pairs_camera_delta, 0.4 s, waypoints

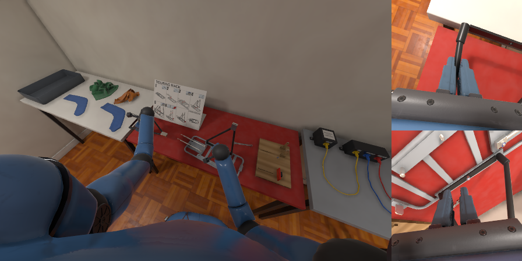R 151 132 795, 18 16 97, -63 -74 24, 15. L -406 -11 926, -56 40 73, 24 -76 60, 10. Base. Camera 804, 0 -62 -78

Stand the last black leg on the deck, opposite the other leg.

R: position x=+0 y=-1 z=-4 rotation rx=-0.4 ry=-0.9 rz=+1.1 | L: position x=+0 y=-3 z=-3 rotation rx=+0.4 ry=+0.1 rz=-0.4 grip=-10 | base forward=+0 left=+0 turn_left=+0.0
